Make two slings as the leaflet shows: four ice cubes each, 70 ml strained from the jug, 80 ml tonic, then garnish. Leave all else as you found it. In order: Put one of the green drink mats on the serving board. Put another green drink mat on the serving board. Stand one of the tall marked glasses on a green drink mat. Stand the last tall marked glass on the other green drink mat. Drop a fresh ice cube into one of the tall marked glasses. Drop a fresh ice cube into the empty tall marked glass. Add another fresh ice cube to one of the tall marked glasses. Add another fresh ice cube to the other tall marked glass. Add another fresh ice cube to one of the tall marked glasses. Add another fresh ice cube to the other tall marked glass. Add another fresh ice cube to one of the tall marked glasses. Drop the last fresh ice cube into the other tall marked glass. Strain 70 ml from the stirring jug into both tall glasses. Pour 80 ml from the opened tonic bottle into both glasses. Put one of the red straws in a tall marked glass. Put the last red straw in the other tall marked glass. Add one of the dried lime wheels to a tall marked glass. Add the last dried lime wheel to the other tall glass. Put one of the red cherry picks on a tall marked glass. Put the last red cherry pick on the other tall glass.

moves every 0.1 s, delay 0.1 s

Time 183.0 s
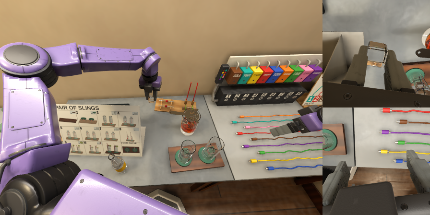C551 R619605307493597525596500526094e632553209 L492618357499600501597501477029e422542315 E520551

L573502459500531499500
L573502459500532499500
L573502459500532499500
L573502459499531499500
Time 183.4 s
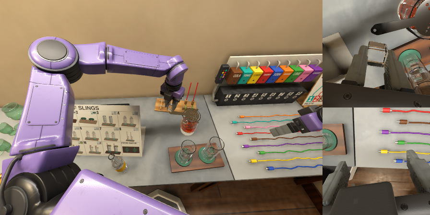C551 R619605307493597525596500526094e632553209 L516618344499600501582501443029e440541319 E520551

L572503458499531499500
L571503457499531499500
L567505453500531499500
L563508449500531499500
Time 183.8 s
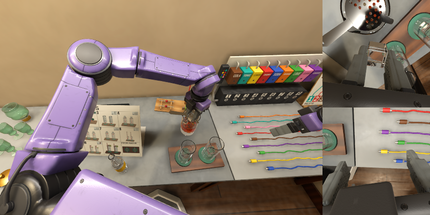C551 R619605307493597525596500526094e632553209 L540619330499600500556501417029e461543318 E520551

L554512446500530499500
L545516446499527499500
L532522456499521499500
L521525470499514499500
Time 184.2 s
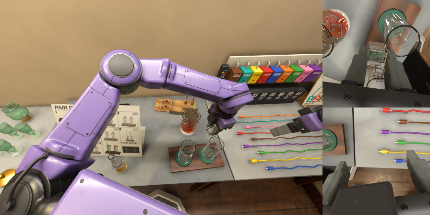C551 R619605307493597525596500526094e632553210 L559623313499600501524501403029e479546313 E520551

L510525484
L504521494500503499513
L501513498
L500506499
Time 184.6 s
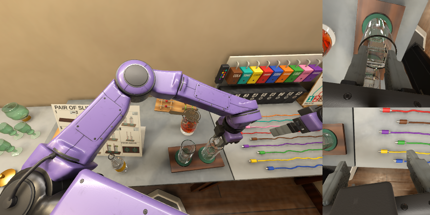C551 R619605307493597525596500526094e632553209 L565632305499600501511501401042e485552311 E520551

hold
hold
hold
hold
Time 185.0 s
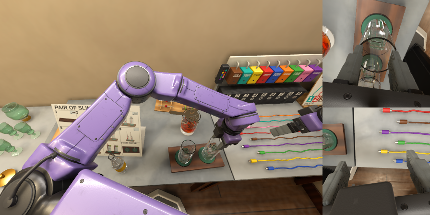C551 R619605307493597525596500526094e632553210 L565632305500600501511501401042e485552311 E520551

L500494500
L500489502
L498483510
L494482521
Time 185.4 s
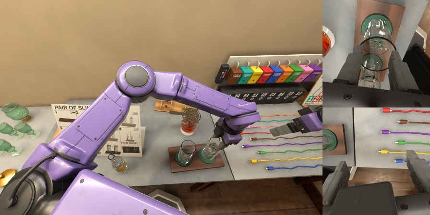C551 R619605307493597525596500526094e632553209 L565630305500600501511501401042e485551311 E520551

L486489538500498500500
L476497550500495500500
L461503553501491499500e465495517
L449502549502486499500
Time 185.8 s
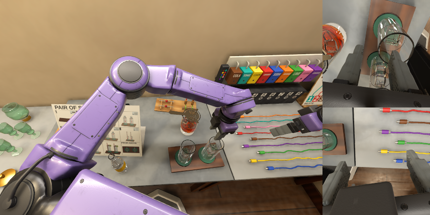C551 R619605307493596525596500526094e632553210 L561627316500600501513501401042e480550313 E520551

L438499541503482499500
L431496534504479499500
L426495530504478499500
L425495529504477499500
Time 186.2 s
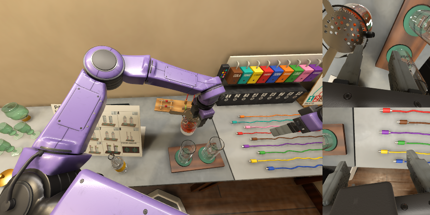C551 R619605307493597525596500526094e632553209 L542627331501600504531503405042e462546319 E520551

L424495529503476500500
L425495529502476500500
L424495529501476500500
L425495529501476500500
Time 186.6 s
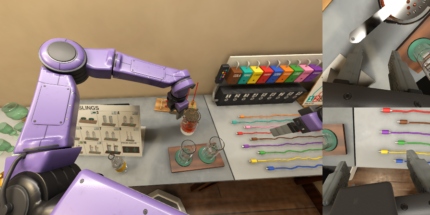C551 R619605307493597525596500526094e632553209 L516625341501600508556506418042e439542319 E520551

L424495528501476500500
L424496528500476500500
L424496528499476500500
L425496528498476500500
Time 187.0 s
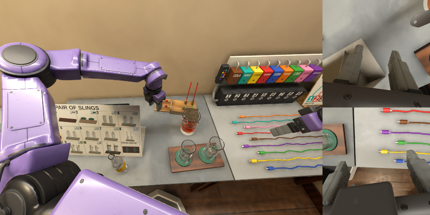C551 R619605307493597525596500526094e632553209 L491623351500600509577506436042e417543314 E520551

L425495528497477500500
L425495528497477500500
L425495528496477500500
L425497527496477499500
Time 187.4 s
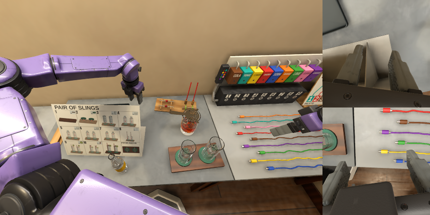C551 R619605307493597525596500526094e632553209 L465622360499600506591503460042e402547306 E520551

L428503525496479499500
L431512522496482499500
L437526516497487500500
L441539511498491501500
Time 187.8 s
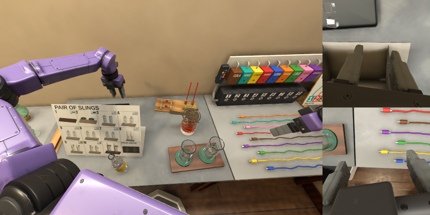C551 R619605307493597525596500526094e632553209 L441623369501600501599499484042e394552300 E520551

L446552506
L449559503
L453561501
L456558501
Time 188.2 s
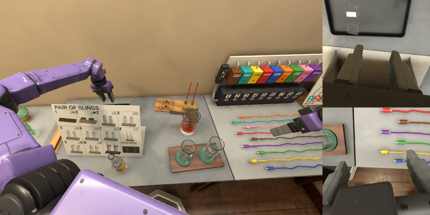C551 R619605307493597525596500526094e632553209 L422638372501600499600499491042e390559298 E520551

L465546501
L475532501
L487517501
hold
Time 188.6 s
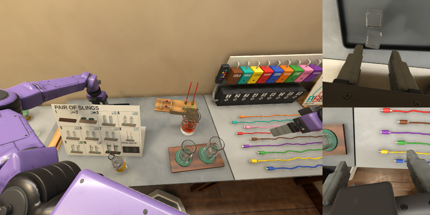C551 R619605307493597525596500526094e632553209 L409655372500600499600500491042e390564299 E520551

hold
hold
L500504499
L501509499
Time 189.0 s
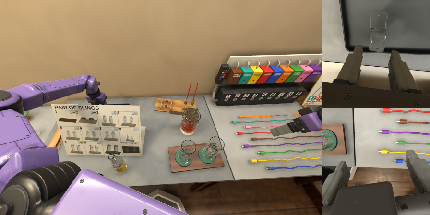C551 R619605307493597525596500526094e632553209 L407657372500600499600500491042e390565299 E520551

L502519500501500500500
L503526500
L503529500
L502526500
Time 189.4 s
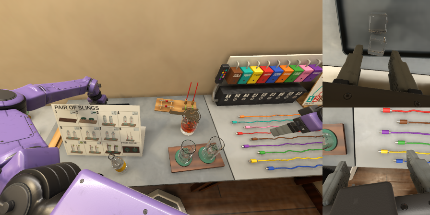C551 R619605307493597525596500526094e632553209 L408663372500600500600500491042e391566301 E520551

L501519501
L500512500
hold
hold
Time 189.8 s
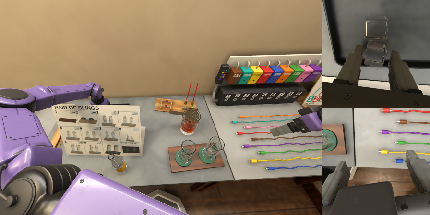C551 R619605307493597525596500526094e632553209 L408670372500600500600500491042e394568304 E520551

hold
L500500500500500500460
L500500500500500500460
L500500500500500500470
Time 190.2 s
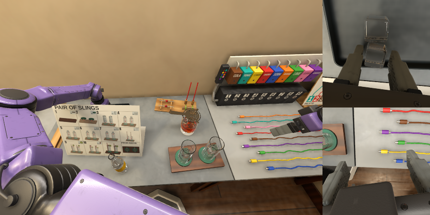C551 R619605307493597525596500526094e632553209 L408670372500600500600500491030e394568304 E520551

hold
hold
hold
L500495500
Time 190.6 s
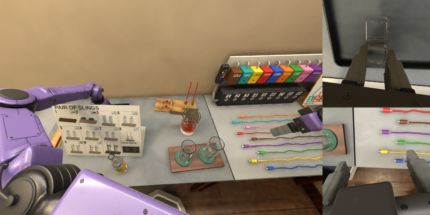C551 R619605307493597525596500526094e632553209 L408670372500600500600500491029e394568304 E520551

L501489500
L503478500
L506467499500499500500
L515453498
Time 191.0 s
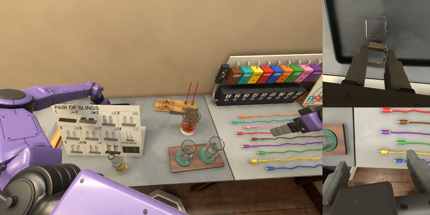C551 R619605307493597525596500526094e632553209 L409667372500600500600500491029e393567302 E520551

L524443498500498500500
L533435498
L537432498499498500500
L540430498499498500500
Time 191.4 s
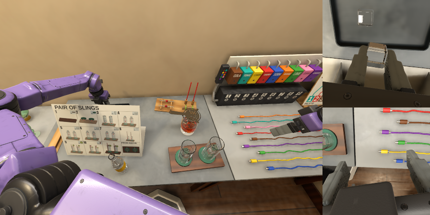C551 R619605307493597525596500526094e632553209 L417647371500600501600500493029e389561297 E520551

L541431497499497500500
L544437496
L548445495499498500500
L555460493499498500500
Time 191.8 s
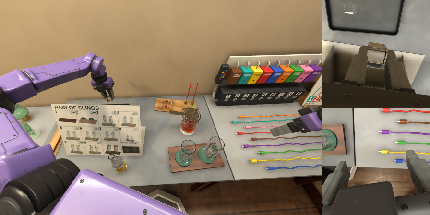C551 R619605307493597525596500526094e632553209 L429626371500600501600500496029e390555297 E520551

L563475491500497500500
L570491489
L575501488500498500500
L577507487500498499500
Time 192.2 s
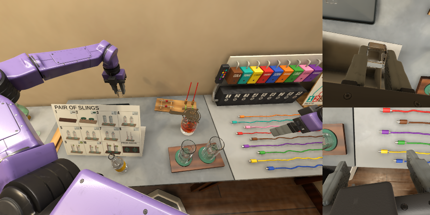C551 R619605307493597525596500526094e632553209 L449616368499600501600501499029e398548303 E520551

L579508486500497499500
L579508485
L577507483500498499500
L571504476500498499500
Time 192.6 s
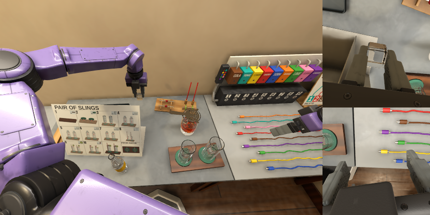C551 R619605307493597525596500526094e632553209 L476618364499600500600501502029e413544312 E520551

L565498467500498499500
L555491455500498499500
L547485445500498499500
L541481437500497499500
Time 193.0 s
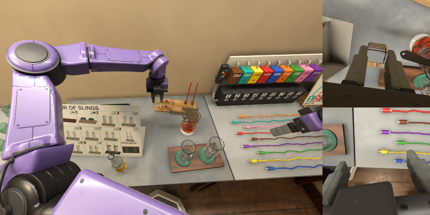C551 R619605307493597525596500526094e632553209 L499618353499600500600501504029e427542316 E520551

L538479434
L537484434500497500500
L537492435
L538506438499498500500
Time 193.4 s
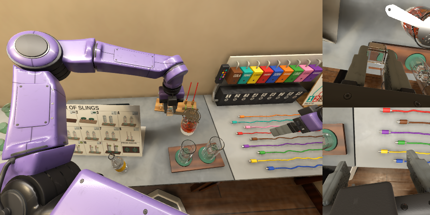C551 R619605307493597525596500526094e632553210 L513612332500600501600500507029e433536316 E520551

L538518441499498499500
L536530446499498499500
L532536452499498499500
L525538464
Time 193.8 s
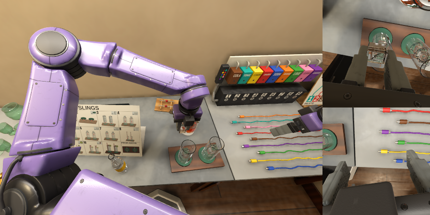C551 R619605307493597525596500526094e632553210 L526616312499600501600501510029e446536317 E520551

L516537476500499499500
L508530488
L503523495500499499513
L500513499
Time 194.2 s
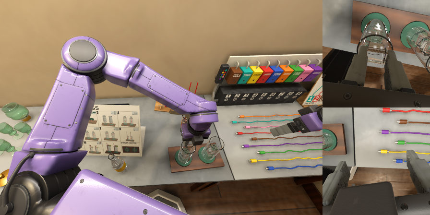C551 R619605307493597525596500526094e632553210 L532628302499600500599500511029e457541318 E520551

hold
hold
hold
L500495500
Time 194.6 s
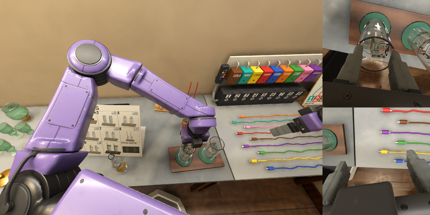C551 R619605307493597525596500526094e632553209 L533632301500600500599500512042e458543319 E520551

L499487501
L496473506500498500500
L492461513500495499500
L485450524499490498500
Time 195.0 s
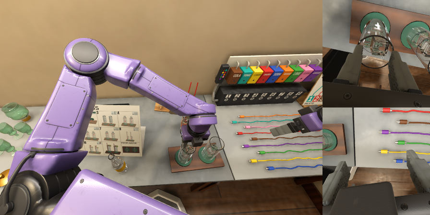C551 R619605307493597525596500526094e632553209 L532628302500600500599500512042e456541318 E520551

L478444534499486497500
L471446541499483496500
L465452544499482496500
L456466545498482497500
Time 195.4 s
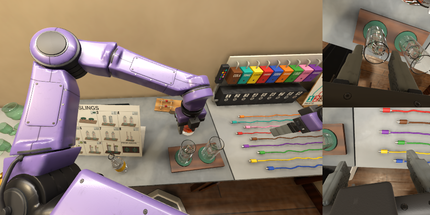C551 R619605307493597525596500526094e632553209 L526610312504600500596496526042e442535316 E520551

L449479545499482498500
L441493544499481498500
L436502544499481498500
L432507544499481498500
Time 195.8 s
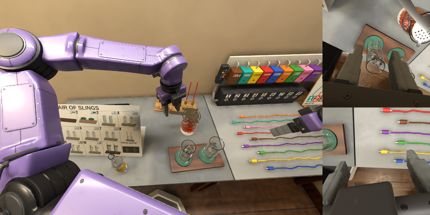C551 R619605307493597525596500526094e632553209 L510601327508600500588493546042e423535312 E520551

L431509545499481499500
L431509544499481500500
L432509544499481500500
L432509544499482501500
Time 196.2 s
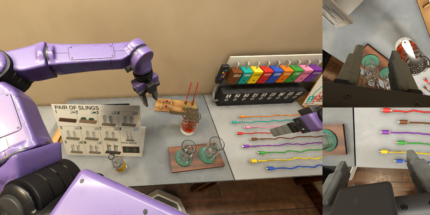C551 R619605307493597525596500526094e632553209 L484603344511599500574491567042e402544304 E520551

L431509545499481501500
L430509545499481502500
L431510545499481502500
L433514542499481502500
